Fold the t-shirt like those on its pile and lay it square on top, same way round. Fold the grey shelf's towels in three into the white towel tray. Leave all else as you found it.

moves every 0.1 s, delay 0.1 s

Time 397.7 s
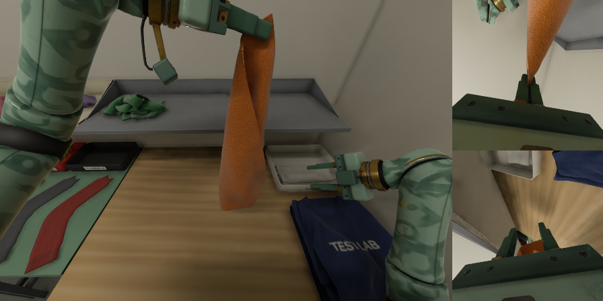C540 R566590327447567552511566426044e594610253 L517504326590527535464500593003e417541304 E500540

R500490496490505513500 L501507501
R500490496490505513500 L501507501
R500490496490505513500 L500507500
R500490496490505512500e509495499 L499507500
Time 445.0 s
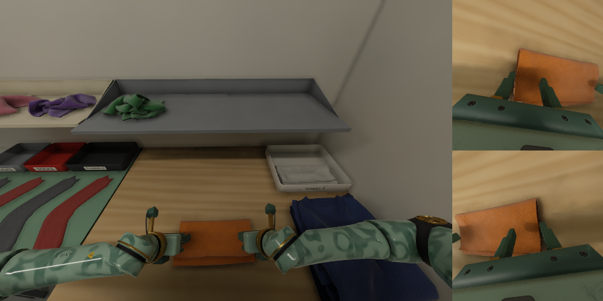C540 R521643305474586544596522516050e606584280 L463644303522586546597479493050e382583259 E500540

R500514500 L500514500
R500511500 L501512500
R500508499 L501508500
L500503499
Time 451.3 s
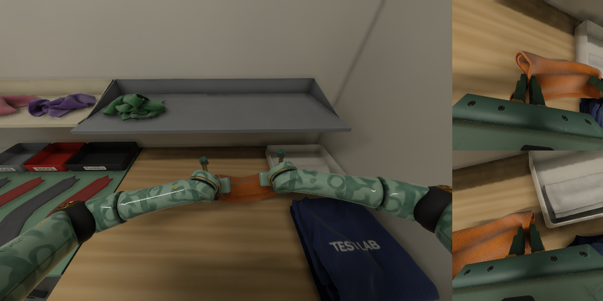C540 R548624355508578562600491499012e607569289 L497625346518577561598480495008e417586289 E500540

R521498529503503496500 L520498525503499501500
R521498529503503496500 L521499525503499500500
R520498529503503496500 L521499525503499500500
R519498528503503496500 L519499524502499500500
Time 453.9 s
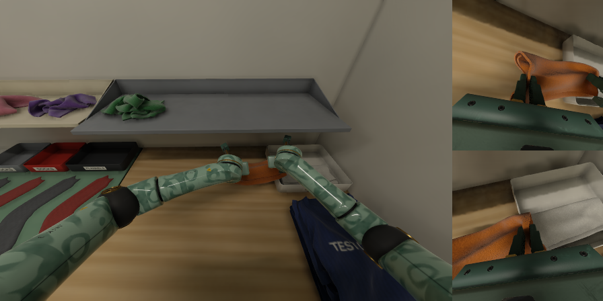C540 R562624377519572566598483491012e590596280 L513625365516574566598481497008e439582297 E500540

hold
hold
hold
hold
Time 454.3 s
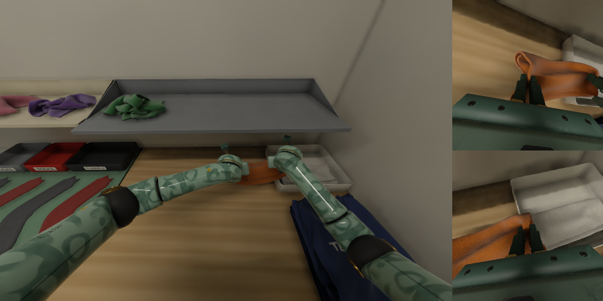C540 R562624377520572566598482490012e584601277 L513625365516573566598481497008e439582297 E500540

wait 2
B500498498
B502488490
B504474479
B505461468
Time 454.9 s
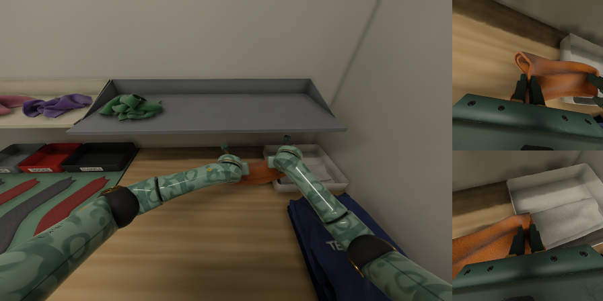C540 R563623377520572566598482490012e586601278 L513624365517573566598481497008e440582297 E500540

B505453460
B505450458
B505453461
B505462468
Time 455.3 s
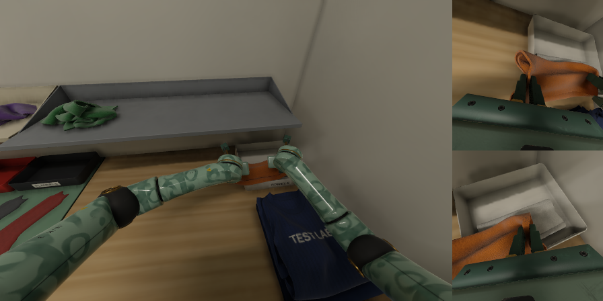C540 R562624377520572566598482490012e584600277 L513625365516574566598481497008e439582297 E500540

B503474478
B501488490
hold
hold
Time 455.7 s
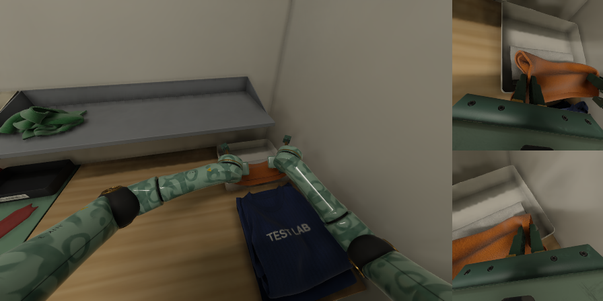C540 R562624377519572566598483490012e583601277 L512625365516574566598482497008e438582297 E500540

R500500500500501499500
hold
hold
hold
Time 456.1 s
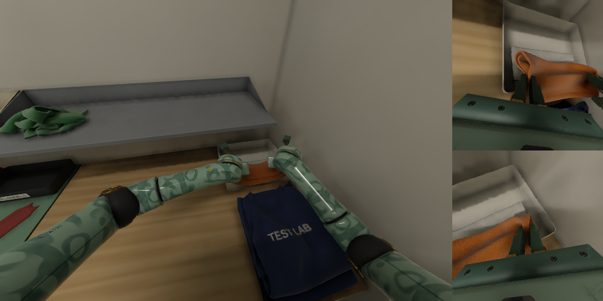C540 R562624377520572566598482489012e584601277 L513625365516574566598481497008e439582297 E500540

hold
hold
hold
R500499505 L500499505
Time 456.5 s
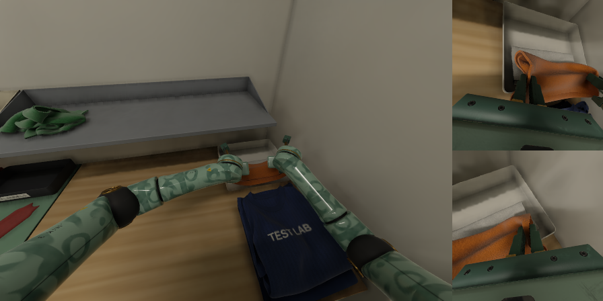C540 R563624377520572566598482489012e584601278 L513625365516574566598481497008e439582297 E500540

R500499511501500499500 L500499511501499500500
R500500516 L500500516
R501502519501499499500 L499501518501499501500
R500502519 L499501518
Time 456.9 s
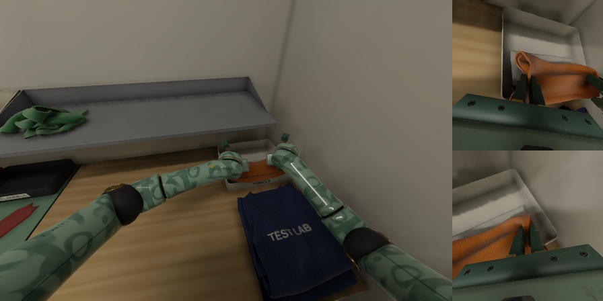C540 R563624382521571567598481489012e583599280 L513625370515573567598481498008e441581297 E500540

R500504518500499500495 L499503518500499501500
R500508517499500499500 L499507517499499500500
R500511516497500499500 L499511515497499500500
R500514512496500500500 L500514512496499500500
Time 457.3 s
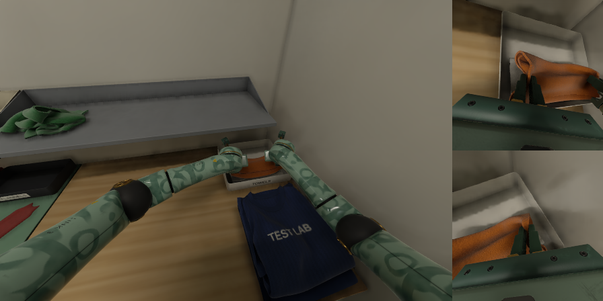C540 R562627390521572566598480490008e579594286 L512627378514574566598482500008e446578299 E500540

R500516508495500500500 L500516509496500501500
R501517505494499499500 L500517505495500500500
R501518504494499499500 L500518503494500500500
R500520502493499499500 L500520502493499500500
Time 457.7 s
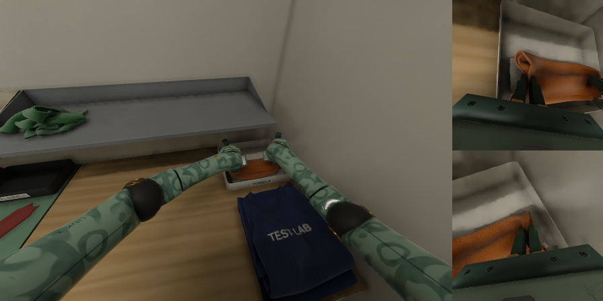C540 R563634394521577560598479493007e575589291 L513635381513578561598482502008e454577298 E500540

R501521501493499499500 L500521501493499500500
R501516500494499499500 L500517500495500500500
R501511499496500500500 L500512499497500500500
R501506499 L499506499
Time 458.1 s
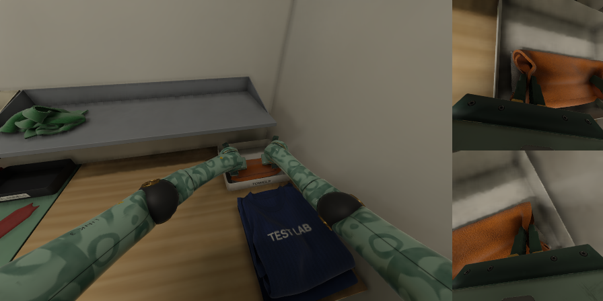C540 R563642394521582553597478496007e569584296 L513643382513583554598482504008e464575297 E500540

hold
hold
hold
R501501499500500500533 L499501499499500500532
hold
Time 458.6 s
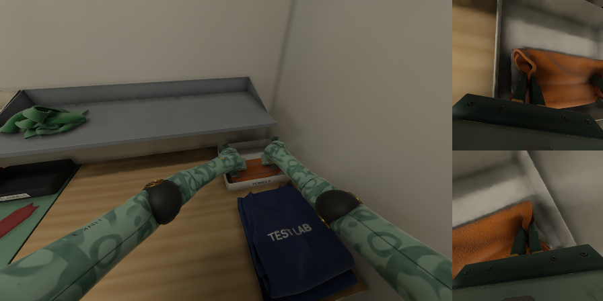C540 R563643394521583552597478496007e568583296 L513644382513583553598482504008e466575296 E500540

hold
L500499500
hold
hold
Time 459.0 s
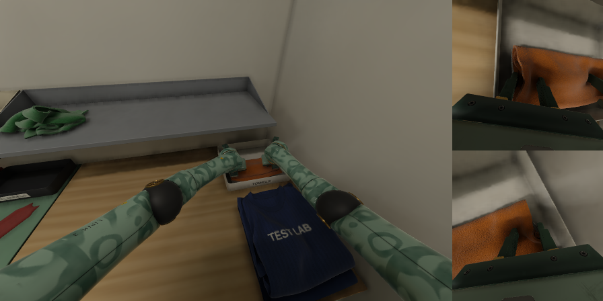C540 R563643394521583552597478496040e568584296 L512644382513584553598482504040e467575296 E500540

hold
R501495499501500500500 L499494499502500500500
R502489499502500500500 L498488497503500501500
R504484497504500500500 L496485494504500501500
R504482495505500500500 L496483493504500500500
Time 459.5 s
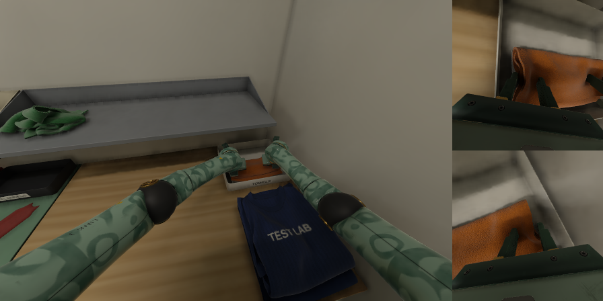C540 R563641394521582553597478495040e570585295 L512642381513583555598483504040e462576297 E500540

R504482492505500500500 L496482491504500500500
R502482490505501501500 L496482489504500501500
R501484487505501501500 L496484488504500501500
R501485486505501500500 L497485488504500501500
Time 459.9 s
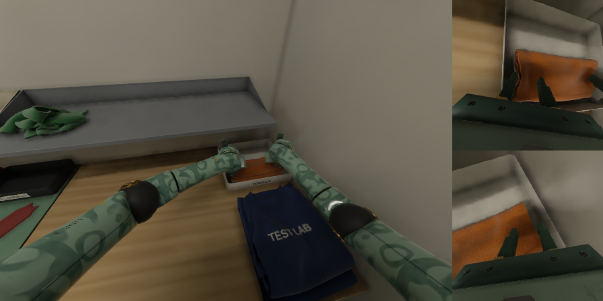C540 R565634391521578559598479493040e577591290 L510634378512579560599483503040e450578298 E500540

R500488487504501500500 L498489489504500500500
R499492491503500500500 L499492492
R499496495502500500500 L499496496501500500500
Le499497502
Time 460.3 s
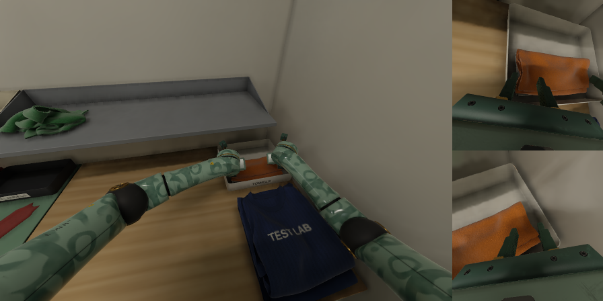C540 R565629386521574564598480491040e582595285 L509629373512576564599483502040e444580298 E500540

hold
hold
R497498496 L498496487499501500486
R494496491 L496492474
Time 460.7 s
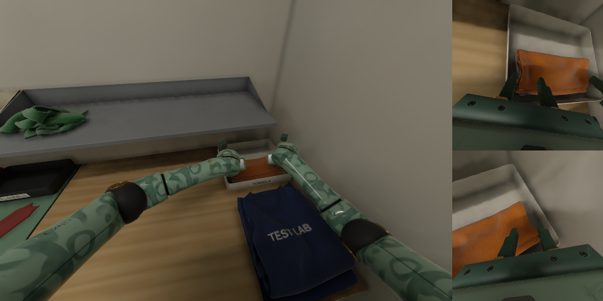C540 R565629385521574564598480491040e582595284 L509629373512576564599484502040e443579298 E500540

R491494487501500501500 L494488463498502500500
R490494486 L493487458497503500500
R491495487501501501500 L492485459496502499500
R491496488 L491485463495499499500
